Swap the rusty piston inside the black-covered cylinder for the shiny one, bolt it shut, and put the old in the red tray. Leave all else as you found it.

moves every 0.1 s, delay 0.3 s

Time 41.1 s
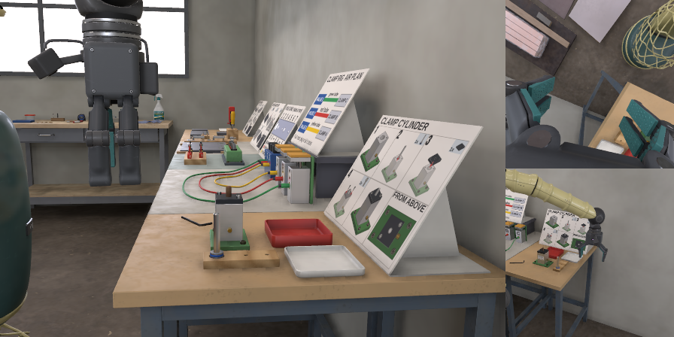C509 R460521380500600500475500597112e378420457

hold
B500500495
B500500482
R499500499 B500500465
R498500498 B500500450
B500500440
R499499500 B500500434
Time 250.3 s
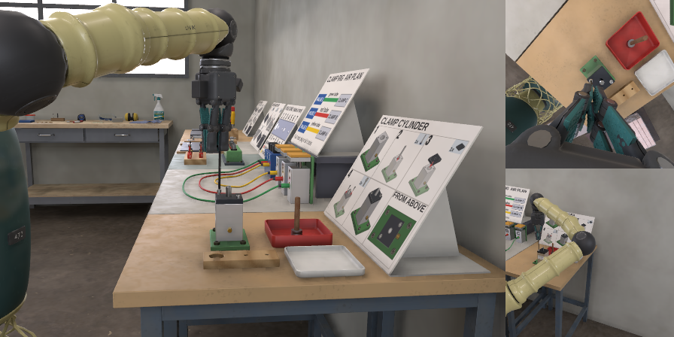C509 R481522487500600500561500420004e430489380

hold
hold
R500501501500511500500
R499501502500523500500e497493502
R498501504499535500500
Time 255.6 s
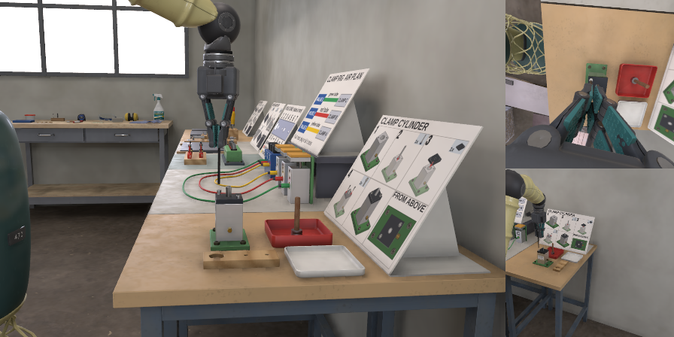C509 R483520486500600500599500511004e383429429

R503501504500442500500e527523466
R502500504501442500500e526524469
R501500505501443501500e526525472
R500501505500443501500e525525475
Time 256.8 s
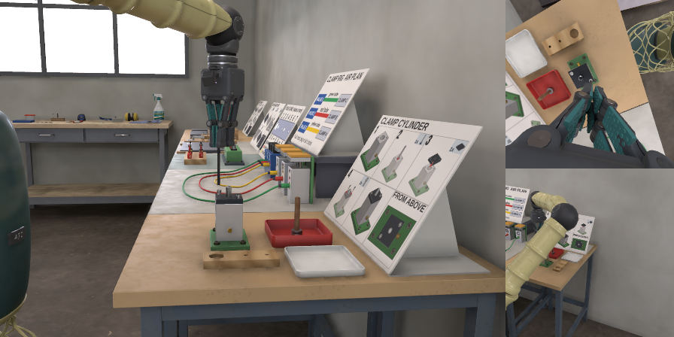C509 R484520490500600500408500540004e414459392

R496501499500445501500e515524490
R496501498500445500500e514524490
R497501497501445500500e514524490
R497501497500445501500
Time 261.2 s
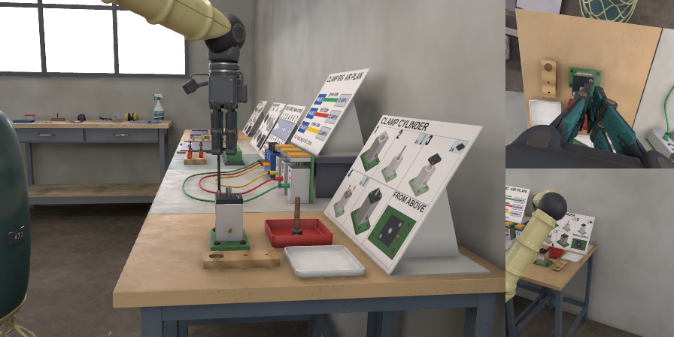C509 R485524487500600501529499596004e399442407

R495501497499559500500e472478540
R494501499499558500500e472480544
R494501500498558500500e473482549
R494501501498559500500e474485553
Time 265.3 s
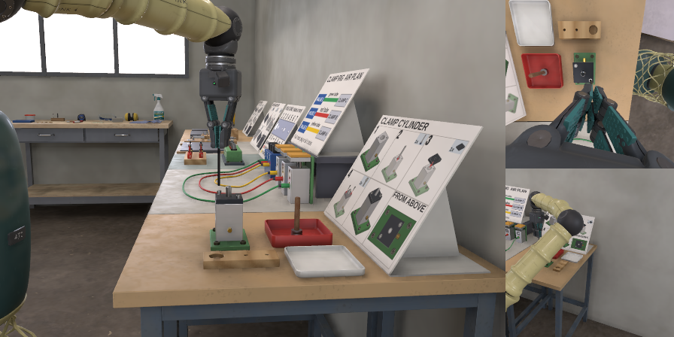C509 R483520490500600500401500487004e418466389

R497501497500444501500
R497501496501445500500e513524491
R498501497501446500500e513524492
R500502496500447501500
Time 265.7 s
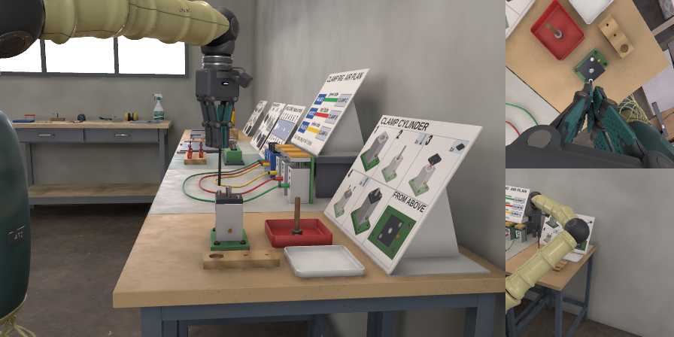C509 R481520490500600500435500424004e424476384

R500501496500449501500e511521496
R500501497500452500500e511522496
R501501497500460500500
R501501498500470501500
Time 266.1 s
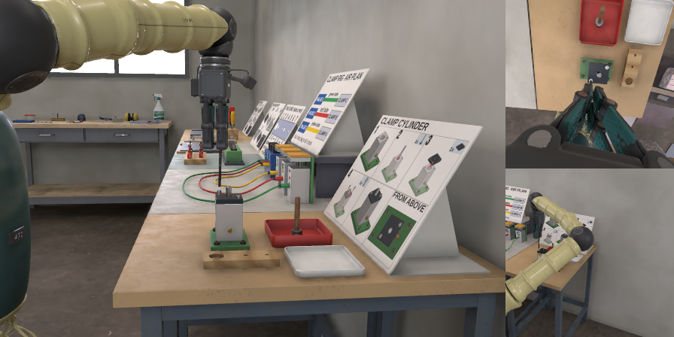C509 R481521488500600500510500401004e429486381

R501501500500482500500
R501502500500493500500
R500503500
R499504501500500500500
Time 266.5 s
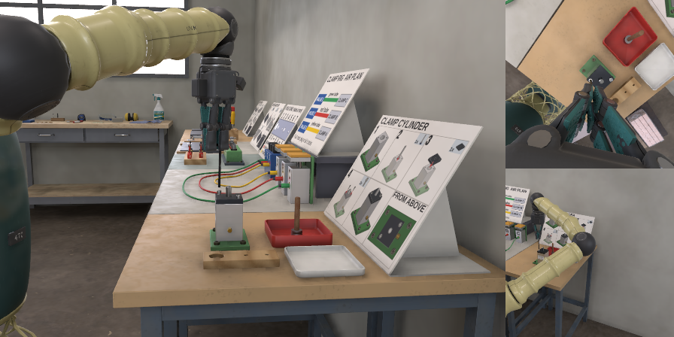C509 R481521486500600500561500421004e431491380

R499504501e502505499
R500504500
R500504500
hold
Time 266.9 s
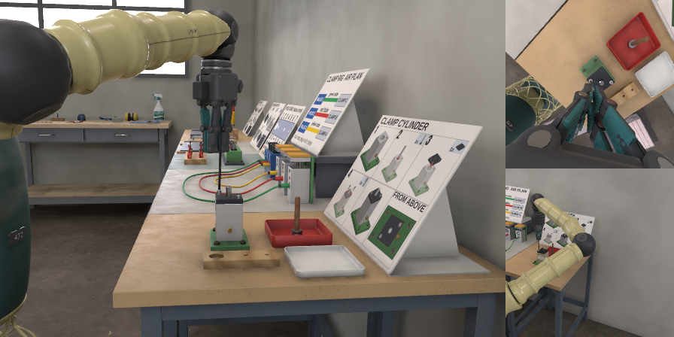C509 R481523486500600500562500422004e432492380

hold
hold
R500502501500510500500
R499502502500523500500
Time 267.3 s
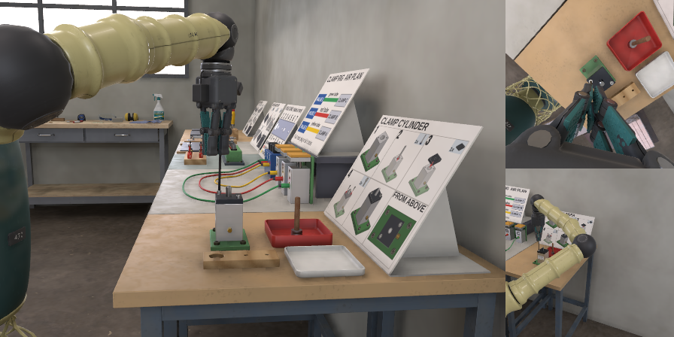C509 R481524486500600500562500422004e432493380

R499502504499536500500e495488502
R499501504499546500500e493484504
R499501505500551500500e491481504
R499501505500553499500e490479505
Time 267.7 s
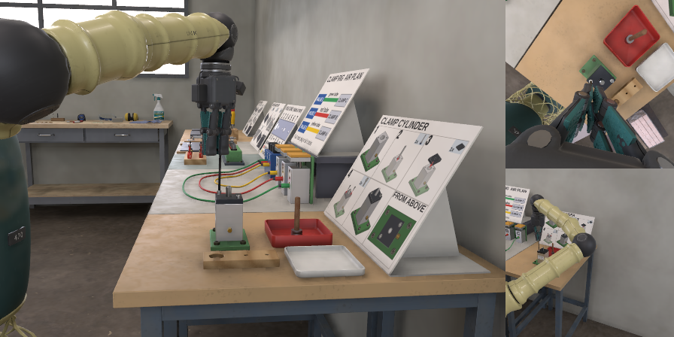C509 R481524487500600500535500407004e430489380

R500501505499554499500e489478507
R502501505499554500500e489478508
R503501504500554500500e489478509
R503501504500555500500e488477509
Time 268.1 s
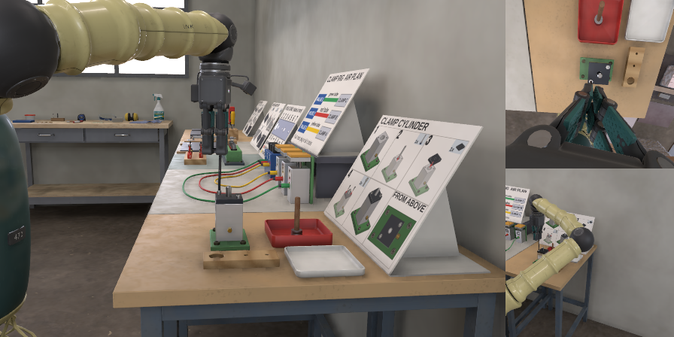C509 R481524489500600500459500409004e426480383

R503501503500556499500e487477510
R504501502499555499500
R505501501500556500500e486477512
R505501499500557500500e486478512
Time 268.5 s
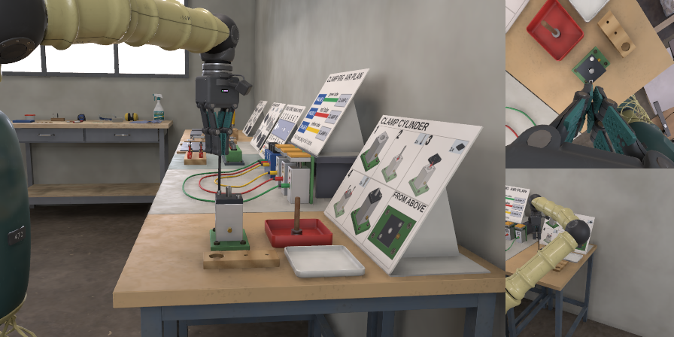C509 R482524491500600500405500469004e421470387

R505501498499558500500e484476513
R504501497499559500500e482475515
R503501496499559500500e480474517
R503501495499558500500e480474519
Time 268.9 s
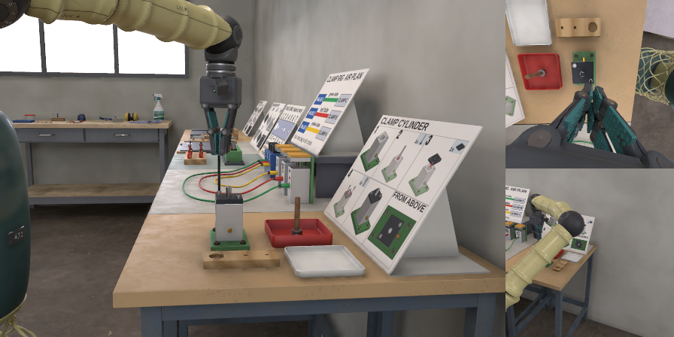C509 R484524491500600501409500541004e415460392

R502501495499558500500e479474520
R500501495498559500500e478474522
R499501495499559500500e476474525
R498501495499558500500e475474527
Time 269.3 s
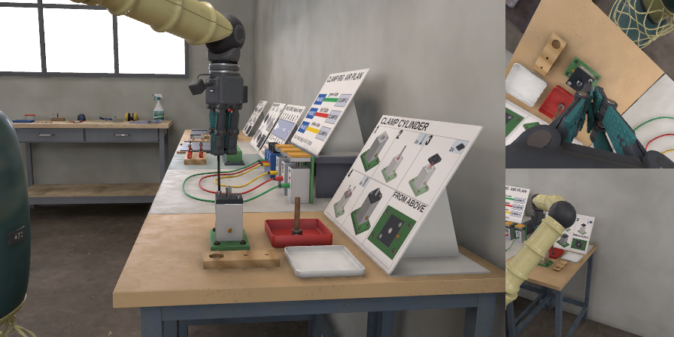C509 R485524489500600501474499597004e406449400

R497501495499558500500e474475530
R496501496499559500500e473476534
R495501497499559500500e472477538
R494501498498558499500e472478543
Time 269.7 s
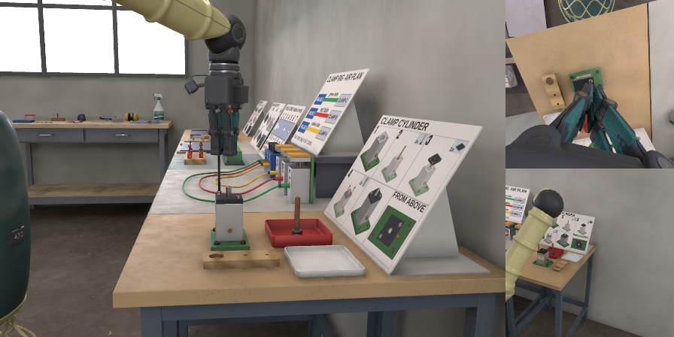C509 R485524486500600501567500574004e395438411

R494501500498558500500e472480547
R495501501498558500500e474484551
R496501501498556500500e476488552
R496501502498551500500e479491550
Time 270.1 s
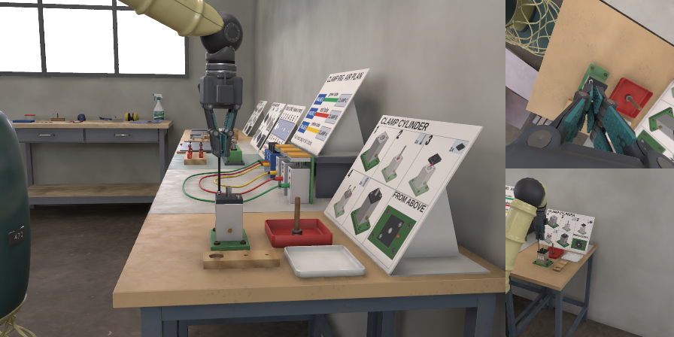C509 R483524486500600501600500506004e384429428

R497501502499542500500e483495543
R498501502499531500500
R499499501499518500500
R499496500499504500500
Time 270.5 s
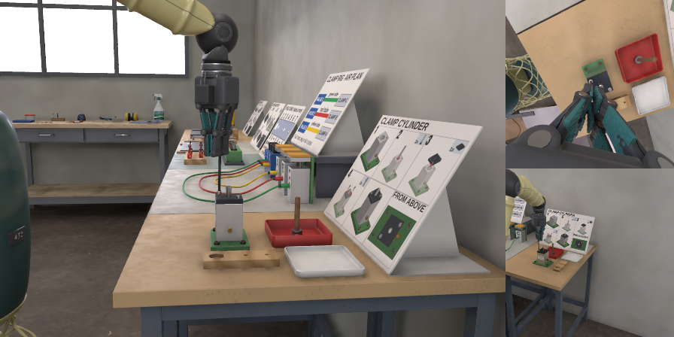C509 R481524486500600501569500428004e375425448

R500492500499497501500
R500488500
R500490501500498500500
hold
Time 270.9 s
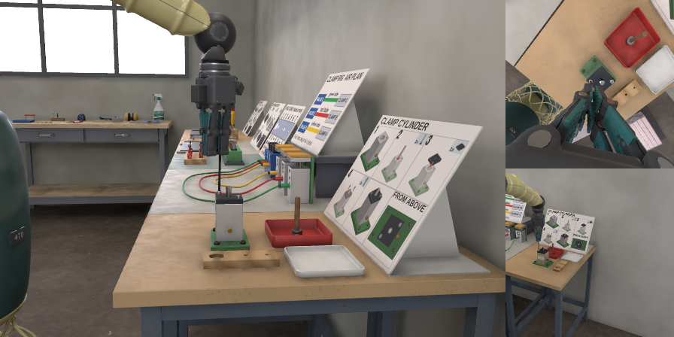C509 R481524486500600500558500419004e373425453

R500499500500500500500
R500500500
hold
R500500500500495500500e503500491
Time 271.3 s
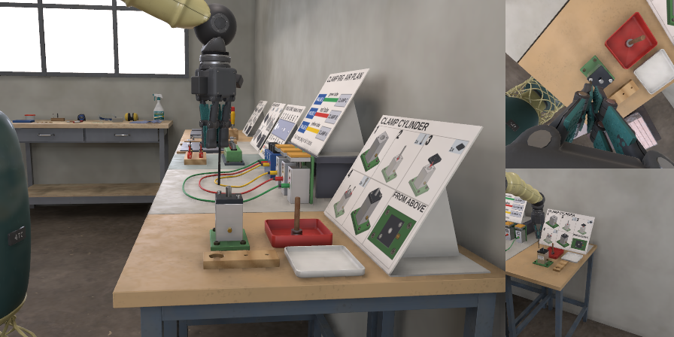C509 R481520486500600500560500420004e372424453

R501500499500485500500e507501482
R503500498500473500500
R504500499501461500500e516505462
R504500499501451500500e521508454
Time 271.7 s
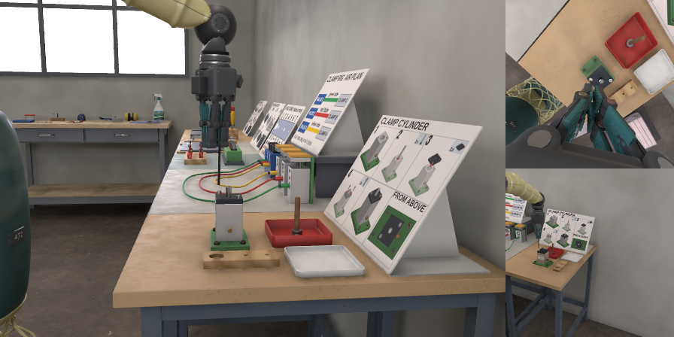C509 R481520487500600500564500423004e373424449

R504501498500446501500e525511451
R504500500500444501500e527515452
R504500502501442500500e527518456
R504500503501442500500e527521459
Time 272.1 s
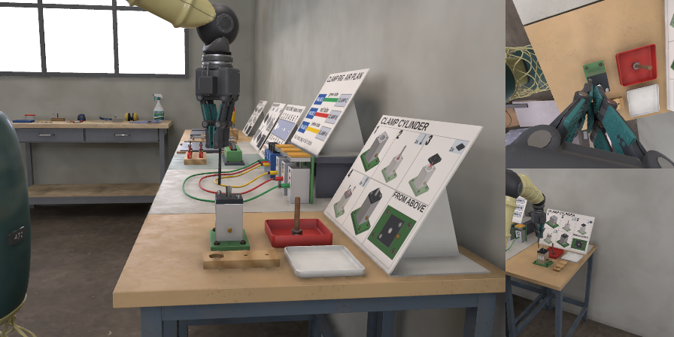C509 R482520486500600500597500476004e382428431

R504500503501442501500e527522463
R503501504501442501500e527524467
R502501504500443500500e526524470
R501500504500442500500e525525473
